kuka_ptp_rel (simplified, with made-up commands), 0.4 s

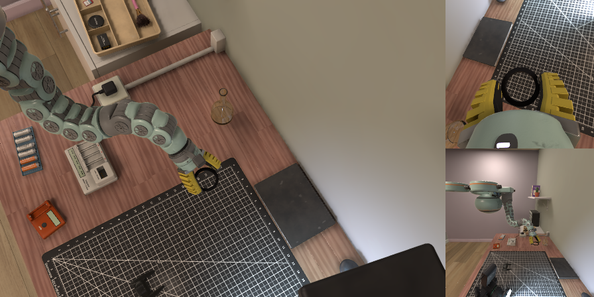R joints 22 6 10 25 -1 -27 -149, 618 -298 1002, 39 -55 -74, -81 -59 1, 58. Torso joints 757. Camera 507 -674 2144, 15 36 -92, 95 -32 3

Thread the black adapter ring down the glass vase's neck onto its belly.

PTP_REL {A1 -10.68, A2 0.24, A3 -1.73, A4 1.77, A5 -5.15, A6 -2.83, A7 1.21}
GRIP(56.3)
